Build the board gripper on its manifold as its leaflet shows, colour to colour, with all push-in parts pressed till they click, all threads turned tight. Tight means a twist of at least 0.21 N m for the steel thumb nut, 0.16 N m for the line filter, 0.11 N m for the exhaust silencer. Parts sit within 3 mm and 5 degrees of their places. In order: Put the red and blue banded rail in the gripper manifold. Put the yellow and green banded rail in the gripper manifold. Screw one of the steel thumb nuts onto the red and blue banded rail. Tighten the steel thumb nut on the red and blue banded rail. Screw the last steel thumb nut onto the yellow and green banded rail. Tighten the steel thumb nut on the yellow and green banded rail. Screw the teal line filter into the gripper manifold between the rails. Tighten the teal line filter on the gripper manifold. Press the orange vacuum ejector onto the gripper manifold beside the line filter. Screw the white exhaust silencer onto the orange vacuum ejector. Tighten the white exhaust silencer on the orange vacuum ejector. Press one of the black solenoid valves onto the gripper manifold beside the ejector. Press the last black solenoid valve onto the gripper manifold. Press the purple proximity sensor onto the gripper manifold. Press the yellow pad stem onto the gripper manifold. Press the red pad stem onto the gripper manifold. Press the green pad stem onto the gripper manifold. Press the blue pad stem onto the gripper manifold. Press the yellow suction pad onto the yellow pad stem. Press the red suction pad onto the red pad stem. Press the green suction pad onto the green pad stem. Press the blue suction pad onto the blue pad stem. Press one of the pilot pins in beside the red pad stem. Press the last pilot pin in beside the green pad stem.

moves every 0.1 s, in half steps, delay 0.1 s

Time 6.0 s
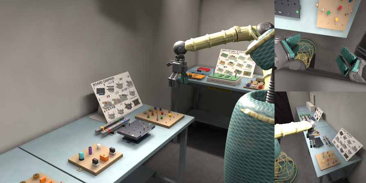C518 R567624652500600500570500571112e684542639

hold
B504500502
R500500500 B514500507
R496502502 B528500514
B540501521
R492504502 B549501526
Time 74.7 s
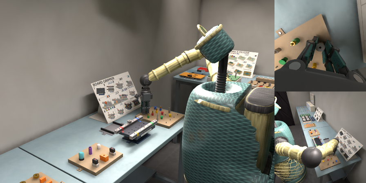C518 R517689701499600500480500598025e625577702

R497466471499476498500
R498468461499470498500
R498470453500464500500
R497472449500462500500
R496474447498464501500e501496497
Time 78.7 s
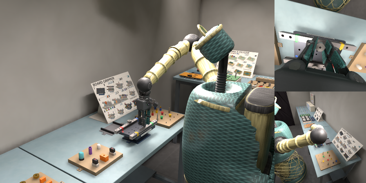C518 R512671615500600500434500425025e592565692

R500508500
R500508500
R500510500
R500510500
R499508498
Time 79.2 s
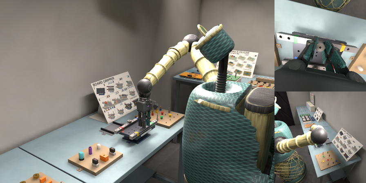C518 R513673615500600500434500425025e590566692

R497504499
hold
hold
R500500500
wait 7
R500502500500522500505
R497504499500548500500
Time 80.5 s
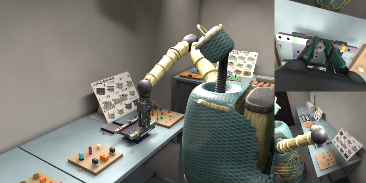C518 R513674615500600500434500425025e590566692

R497504499500574500500e495476483
R497504499500594500500
R498504501500604500500e495462470
R498504501500606500500
R498504501500606500500e494456460
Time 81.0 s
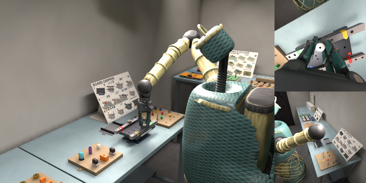C518 R513674614500600500401500487025e590558686

R500504500501604497500
R500504500501606497500e490452453
R500504500502606499500
R500504500500606500500e489448443
R500504500500606500500
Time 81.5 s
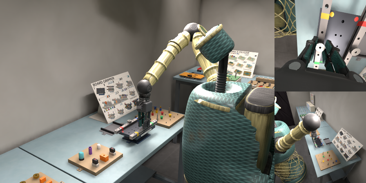C518 R513674615500600500435500576025e589545674

R500504500501606497500e485446431
R499504498501606497500
R499504498502606499500e483446417
R499502498502604499500
R501502497502604499500
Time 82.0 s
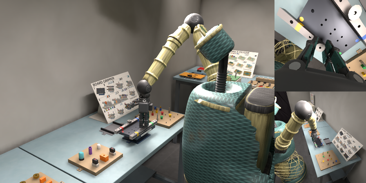C518 R512675615500600500528500596025e585531656

R501502497502606499500e479454404
R499502498502606499500
R499502498500606500500
R499502498502604499500e477472405
R499502498502604499500
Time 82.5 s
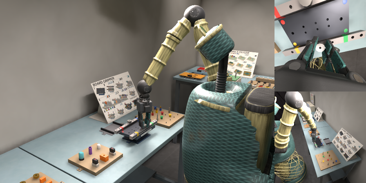C518 R513675615500600499596500528025e580519631

R499502498502604499500
R499502498502602499500e474486410
R499500498502588499500
R497500499502570499500
R497500499502540499500
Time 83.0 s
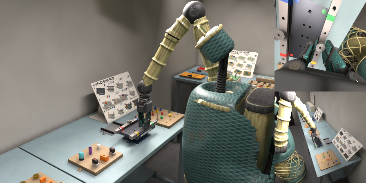C518 R513675615500600500579500439025e575514608

hold
hold
R497498499500500500510
R497496499500496500500
R497496499500476500500
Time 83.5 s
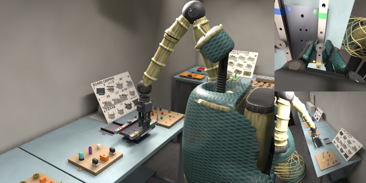C518 R513675615500600500566500425026e573514603

R500498500500452500500e514502544
R502500499498426501500
R500502500498404501500
R500500500500394500500e520516586
R500500500500394500500
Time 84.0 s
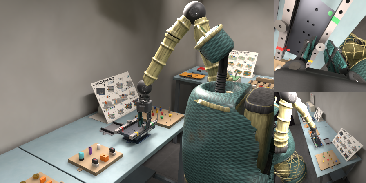C518 R512674614500600500596500471035e577515616

R500500500500394500500e521526596
R500500500500394500500
R499500498498394501500
R501502497498396501500e519544597
R500502500500396500500
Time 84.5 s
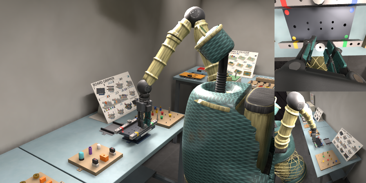C518 R512674614500600500575500566035e583523641

R500500500500394500500e515552590
R499500498500394500500
R500500500500394500500e513558582
R500500500500394500500
R500502500498394501500e509558569
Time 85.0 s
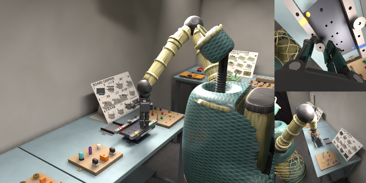C518 R513674614500600500484500599035e587537665

R501502497498394501500e507558563
R502500499500394500500
R500500500500394500500e504552547
R499500498500394500500
R500502500500394500500e504550541
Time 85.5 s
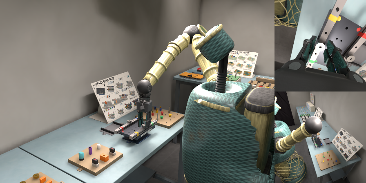C518 R513674614500600500408500539035e589552681

R500500500500394500500
R500500500498394501500e504546534
R499500498498394501500
R499502498500394500500e498542528
R500500500500394500500
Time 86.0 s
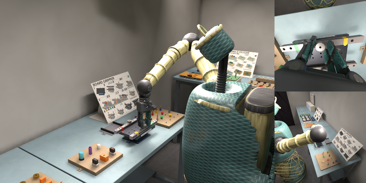C518 R513674615500600500418500442035e590564691

R500500500500394500500e501538525
R499500498498400501500
R499500498500412500500
R500500500500426500485e502524512
R501500497500456500500
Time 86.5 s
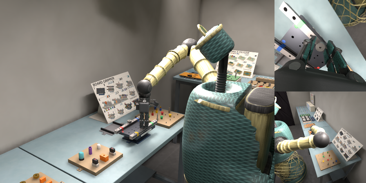C518 R513674615500600500499500400035e590573696

R500502500500486500500
hold
hold
hold
hold
R500500500500522500500
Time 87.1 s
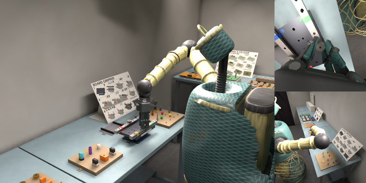C518 R513674615500600500519500402023e590576697

R500500500500548500500
R500500500500574500500e501480489
R499500498500594500500
R499500498500602500500e499468482
R499500498502604499500
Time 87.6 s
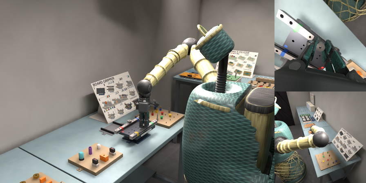C518 R513674615500600500467500405023e590571694

R500500500502606499500e499464477
R500500500500608500500
R500500500500606500500e497460471
R499500498502606499500
R499500498501606497500e495454464
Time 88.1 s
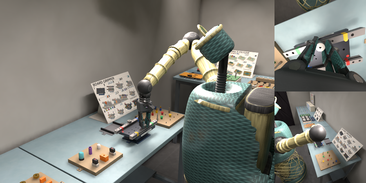C518 R513674615500600500403500477023e590561688

R499500498501608497500
R500500500500608500500e496452459
R500500500502606499500
R500500500502606499500e492448448
R500500500502606499500
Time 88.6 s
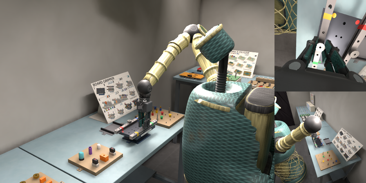C518 R513675615500600499429500570023e589547677

R500500500502606499500e491446436
R500500500501606497500
R500500500501608497500
R502500499502606499500e485444417
R502498499502606499500
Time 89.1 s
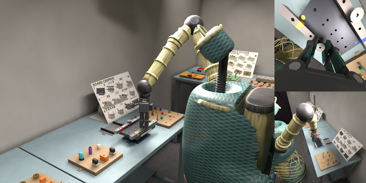C518 R513675615500600499522501597023e586533659

R502498499502606499500
R502498499502606499500e480456401
R500498500501606497500
R500498500501606497500
R500498500502606499500e478470400
